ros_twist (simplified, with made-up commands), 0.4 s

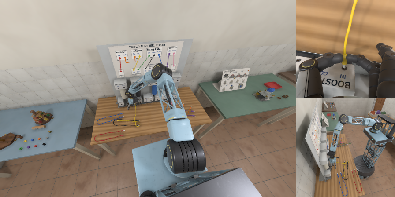R 777 138 863, 5 -12 -99, 5 99 -12, 6, tips 0 -18 158, 30 93 177, 0 11 161, -30 93 177. Base. Head -16 50. Camera 14 183 1892, 62 -18 -77, -28 -96 0

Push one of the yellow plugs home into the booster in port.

twist: {linear: {x: 0.015, y: 0.003, z: -0.012}, angular: {x: 0.07, y: -0.02, z: -0.08}}
gripper: {position: 0.000}
thumb: {thumb_x: 0.000, thumb_y: 0.000, thumb_z: 0.000}
index: {index_x: 0.000, index_y: 0.000, index_z: 0.000}
middle: {middle_x: 0.000, middle_y: 0.000, middle_z: 0.000}
ring: {ring_x: 0.000, ring_y: 0.000, ring_z: 0.000}
cmd_vel: {linear: {x: 0.000, y: 0.000}, angular: {z: 0.000}}
head: {pan: 0.00, tilt: 0.00}
